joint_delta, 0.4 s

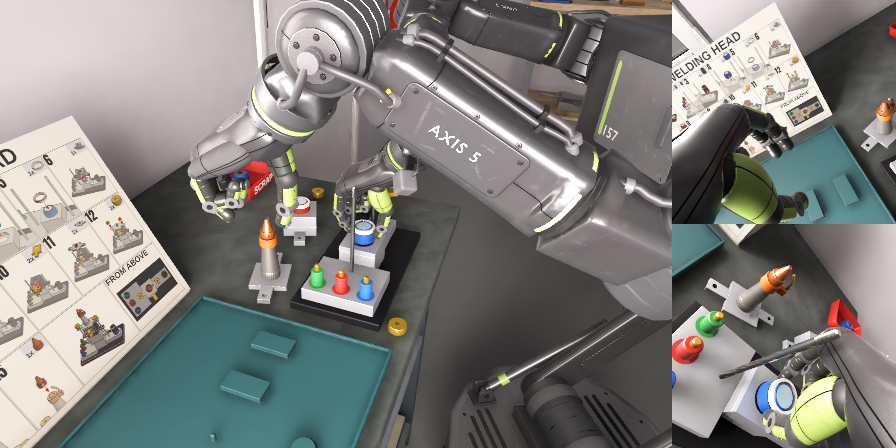R joints 105 8 -112 96 -106 93 -67, 487 -41 85, -9 -15 -98, 87 -49 -1, 18, tips 16 23 124, 15 68 125, 7 45 63, -10 43 56, -22 42 51. L joints 87 26 -52 59 77 -82 1, 644 154 244, -9 -16 -98, -87 50 0, 44, tips 15 -17 124, 24 -76 125, 6 -76 126, -10 -41 66, -21 -39 59. Torso joints 324. Base. Camera 632 605 507, -13 -84 -53, -99 15 1

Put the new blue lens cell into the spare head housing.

R491497493497492494506485t501515496i501485496m500500500r500500500l500500500 L500499500498500500499500t500500500m500500500r500500500l500500500 B500500500
